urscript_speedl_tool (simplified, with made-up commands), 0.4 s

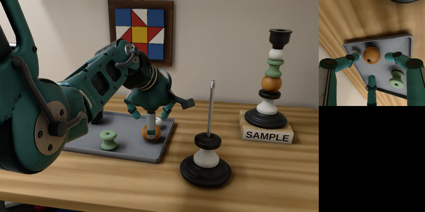R -18 324 642, -1 89 45, -85 23 -48, 64, tips 0 -40 153, 35 20 153, -35 20 153. Base. Camera 1249, 0 40 92, 100 -1 0

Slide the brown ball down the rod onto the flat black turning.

speedl(in_tool([0.001, 0.000, 0.087, 0.00, 0.00, 0.00]), a=5)
rq_move(153)
set_thumb([0.000, 0.001, 0.000])
set_index([-0.004, 0.000, 0.000])
set_middle([0.001, -0.001, 0.000])
set_base([0.000, 0.000, 0.000])
